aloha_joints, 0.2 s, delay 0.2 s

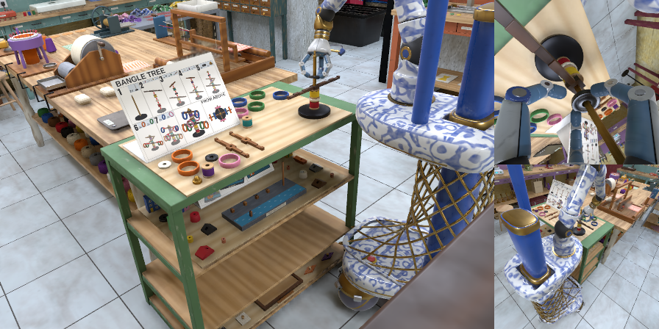R joints 15 21 20 119 23 54 -126, 403 121 1003, -19 42 -89, -37 81 46, 42, tips 0 -25 133, 27 16 134, -27 14 134. Torso joints 578. Base. Camera -639 1311 1560, 68 -53 -51, -65 -76 -7
[0.261, 0.359, 0.352, 2.072, 0.405, 0.937, -2.193, 0.29, 0.000, -0.025, 0.133, 0.027, 0.016, 0.134, -0.027, 0.014, 0.134, 0.578, 0.000, 0.000, 0.000]

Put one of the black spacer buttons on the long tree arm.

[0.259, 0.424, 0.353, 2.093, 0.409, 0.858, -2.223, 0.19, 0.000, -0.025, 0.132, -0.010, 0.012, 0.109, 0.010, 0.012, 0.109, 0.578, 0.000, 0.000, 0.000]
